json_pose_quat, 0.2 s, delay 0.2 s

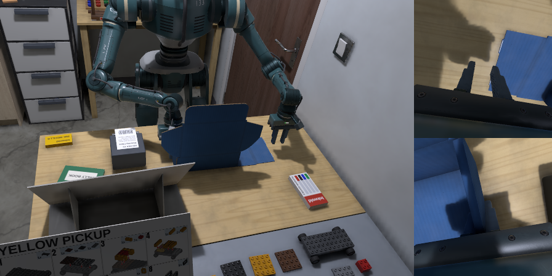R 477 -71 18, 34 0 -94, 1 -100 1, 9. L 469 364 50, 6 0 -100, 0 -100 0, 30. Base. Camera 1380 -253 926, -71 24 -66, 22 97 12
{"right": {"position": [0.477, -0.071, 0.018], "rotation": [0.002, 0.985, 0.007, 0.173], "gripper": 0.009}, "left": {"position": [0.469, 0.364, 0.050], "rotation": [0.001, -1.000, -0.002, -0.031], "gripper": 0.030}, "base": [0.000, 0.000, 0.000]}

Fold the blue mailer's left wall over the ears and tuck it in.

{"right": {"position": [0.480, -0.072, 0.007], "rotation": [0.004, 0.983, 0.006, 0.186], "gripper": 0.000}, "left": {"position": [0.470, 0.369, 0.037], "rotation": [0.004, -0.999, -0.001, -0.032]}}
